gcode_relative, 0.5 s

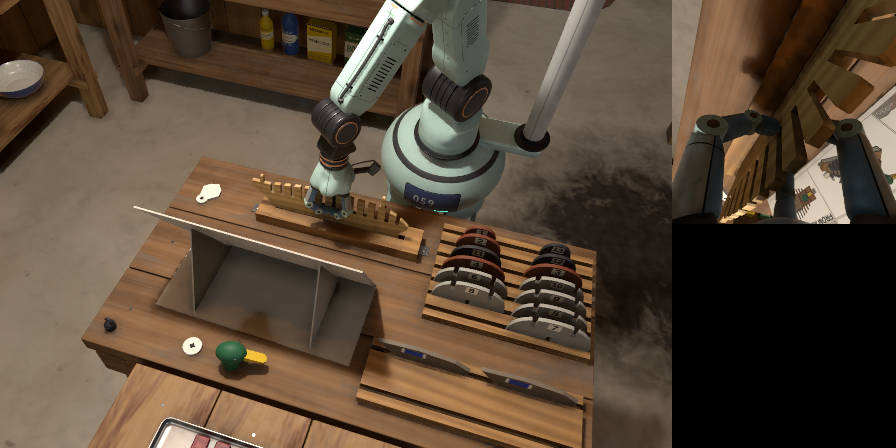R 288 -202 924, 3 -2 -100, 100 0 3, 4, tips 0 -13 133, 5 6 131, -6 6 131. Base. Camera 1077 29 1882, -61 -17 -77, -29 96 2

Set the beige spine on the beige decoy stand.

G91 G1 X-0.3 Y0.5 Z-2.7 A0.0 B0.0 C0.0 S0.0
M100 (thumb) 0.0 -11.9 9.0
M100 (index) 10.3 8.7 12.4
M100 (middle) -10.2 8.0 11.4
